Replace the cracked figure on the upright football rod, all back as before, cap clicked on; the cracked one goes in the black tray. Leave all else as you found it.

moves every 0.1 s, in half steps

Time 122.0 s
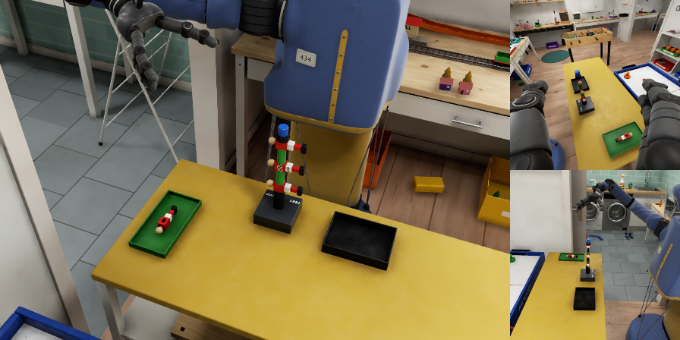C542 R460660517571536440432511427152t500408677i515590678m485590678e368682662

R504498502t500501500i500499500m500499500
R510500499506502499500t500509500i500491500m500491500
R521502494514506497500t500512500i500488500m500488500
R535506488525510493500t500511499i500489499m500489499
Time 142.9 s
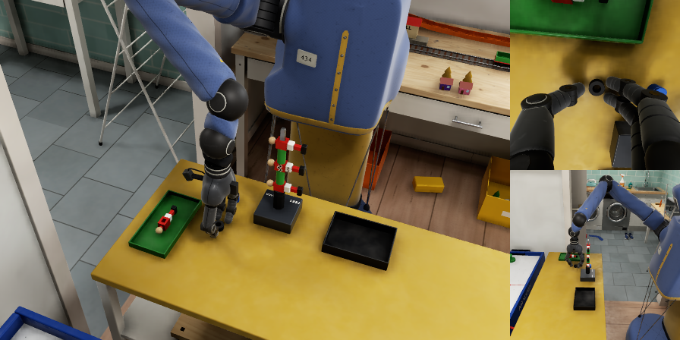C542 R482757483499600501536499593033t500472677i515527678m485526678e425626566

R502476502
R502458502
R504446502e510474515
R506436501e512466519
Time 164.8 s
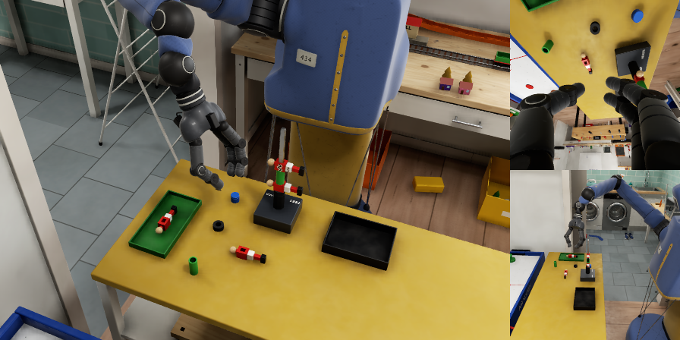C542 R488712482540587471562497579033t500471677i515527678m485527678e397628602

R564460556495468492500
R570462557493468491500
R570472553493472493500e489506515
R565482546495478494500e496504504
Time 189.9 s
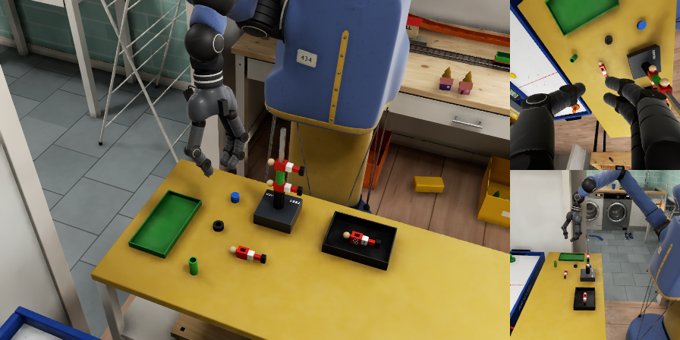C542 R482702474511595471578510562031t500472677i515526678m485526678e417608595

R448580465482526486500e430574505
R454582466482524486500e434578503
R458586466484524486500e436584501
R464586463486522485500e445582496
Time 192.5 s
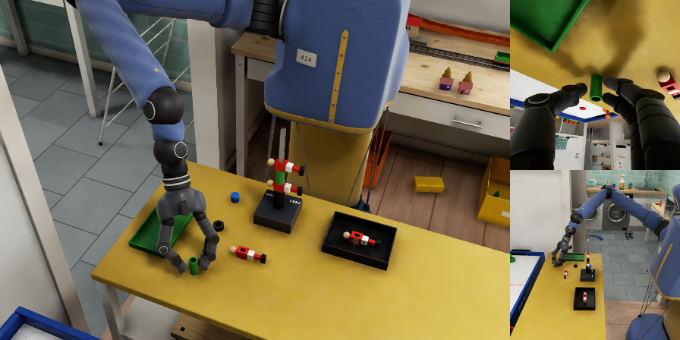C542 R467754450517584449595500532023t500477677i515522678m485523678e398647583

Rt500505500i500494500m500495500
Rt500505500i500494500m500495500
Rt500505500i500494500m500495500
Rt500500499i500499499m500495500
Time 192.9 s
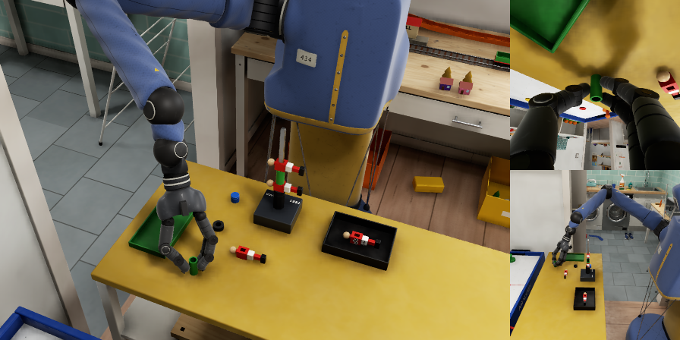C542 R467753450518584449595500532013t500481677i515517679m485517678e398646583

R502498502t500499500m500495500
Rm500495500
Rm500494500
Rt500504498i500497499m500498499
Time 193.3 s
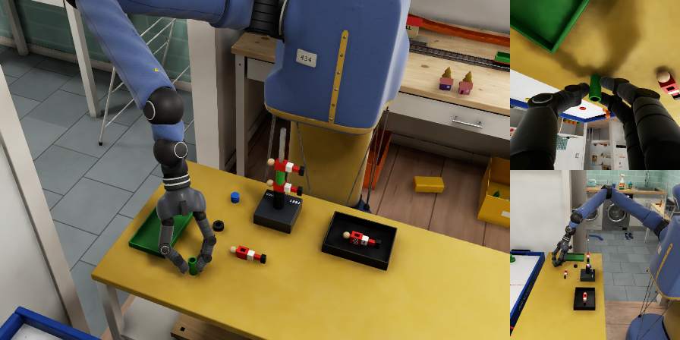C542 R467754450518584449595500532013t500480677i515517678m485513679e398647583

Rt500507497i500495499m500497498
Rt500508497i500494499
Rm500496498
Ri500495498
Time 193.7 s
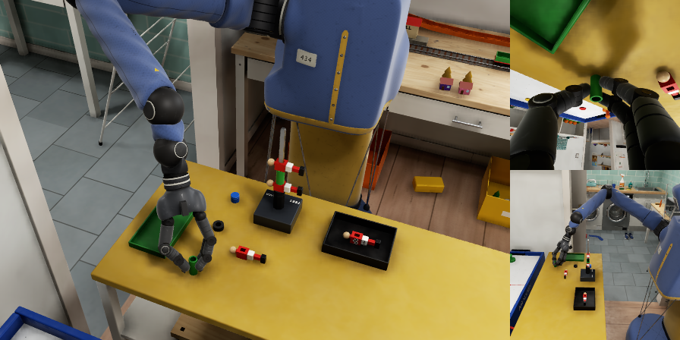C542 R467754450518584449595500532010t500482676i515516678m485513678e398647583

hold
hold
R502482502
R502464502
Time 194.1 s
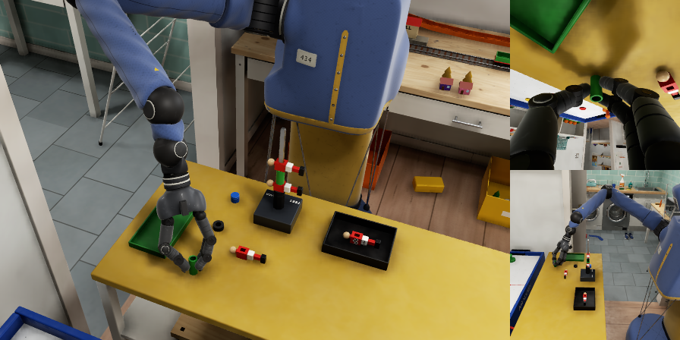C542 R467752450518584449595500532009t500482676i515516678m485513678e398646583

R504450502
R506442503e507476509
R515424511502502502500e513460513
R524408518e516452516
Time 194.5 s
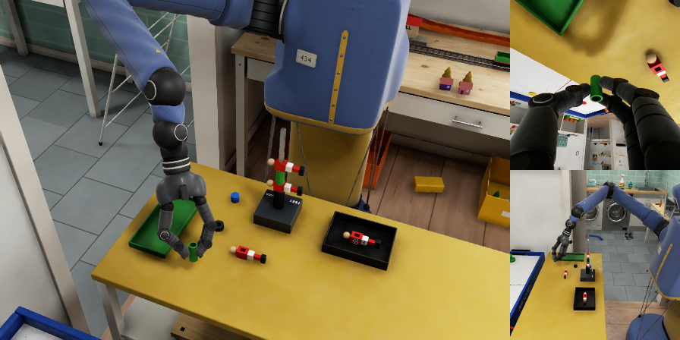C542 R469740451517584449595500532009t500482676i515516678m485513678e400639586

R533402525504500502500e518450518
R539404532t500507498i500493497m500495498e520450518
R546408537504500502500i500492497m500494498e522448518
R550410539506500501500t500508497e524450518
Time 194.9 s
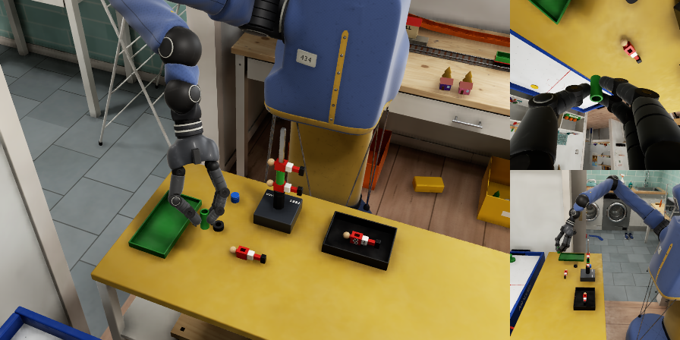C542 R476719458516585450595500532009t500482676i515516678m485512678e404627591

R552412541506500501500e526450517
R553418543506500501500e528452517
R557416546506500501500i500492497e528452517
R561420548506500501500e530454515
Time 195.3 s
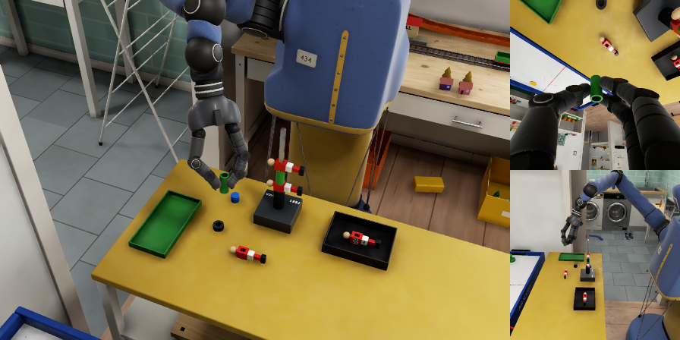C542 R488701468516587454595500532009t500483676i515516678m485512678e410615596

R563422550506500501500e532454515
R563428550506500501500e532456517
R566428554504498502500
R568432555504498502500
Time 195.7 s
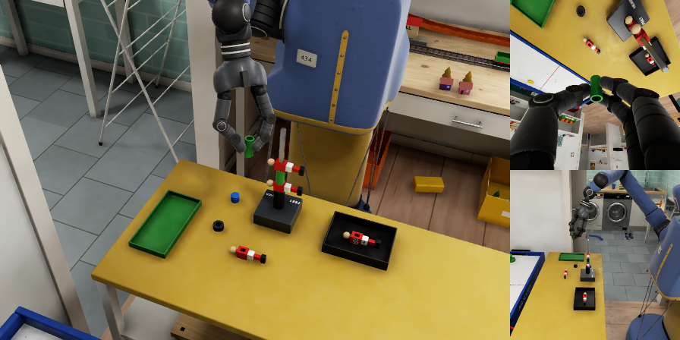C542 R501685479515589457595500532009t500483676i515516678m485512678e418605600

R570442555504500502500
R570454553504500502500e533464511
R559472548504500502500e525472509
R548492539e512488503
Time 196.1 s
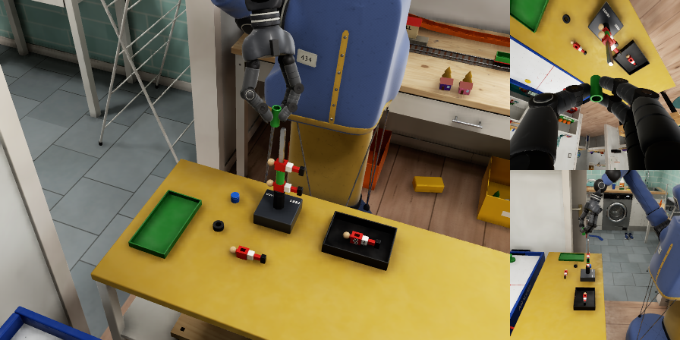C542 R515675491513590459595501532009t500483676i515516678m485512678e425596603

R531514525t500507498m500495498e502502496
R515522511t500505499i500494498m500497499e495508492
R509516505
hold
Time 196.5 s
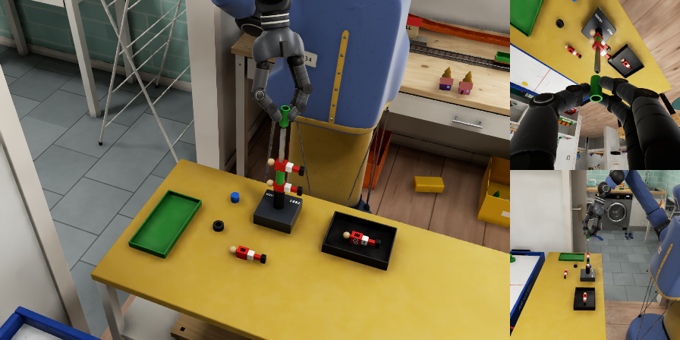C542 R519678494513590459595500532009t500482676i515516678m485512678e425596602

R504496502502500500500t500506498
hold
hold
R500508504
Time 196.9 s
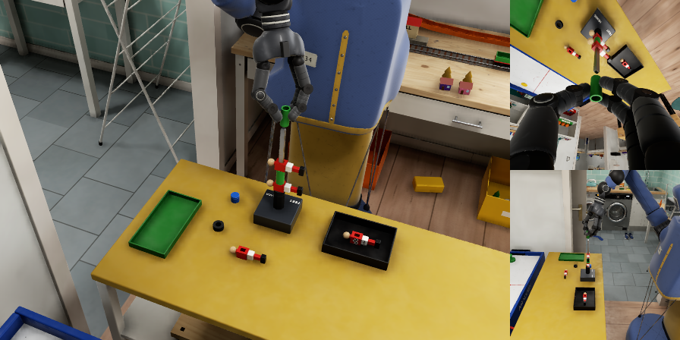C542 R519678494513591460595500532009t500482677i515516678m485512678e426596602

R501514508500500498500
R501514506
R502510504
R504508502
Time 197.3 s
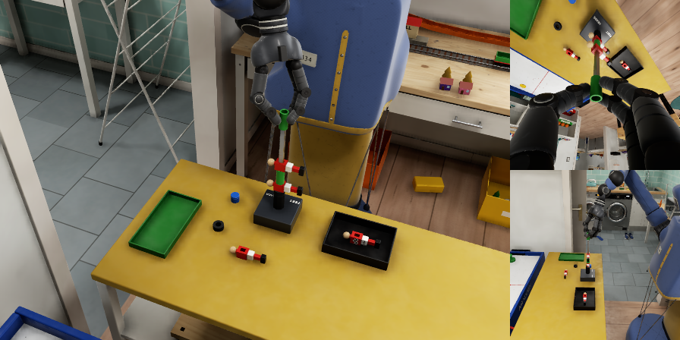C542 R518682495514590460595499532009t500482677i515516678m485512678e424598602

R504506502
R504506502
R502506502
hold
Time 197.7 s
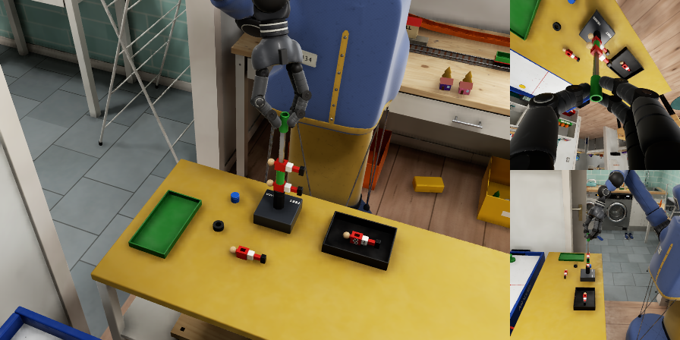C542 R519683495514591460595499532009t500482677i515516678m485512678e423599601

hold
hold
R504512502
R504528502
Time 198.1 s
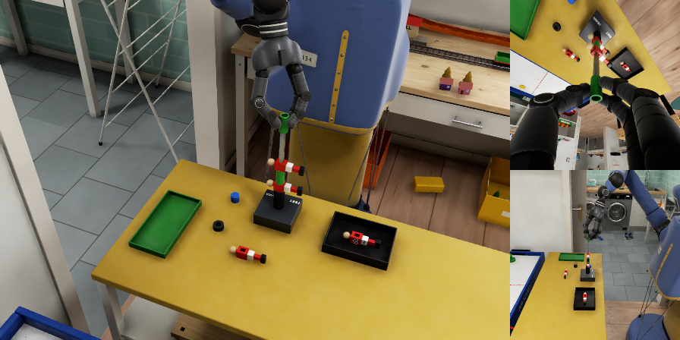C542 R519685495514591460595499532009t500482677i515516678m485512678e423600600

R502536500e491514489
R502538500e491514491
R504538502
R504540502
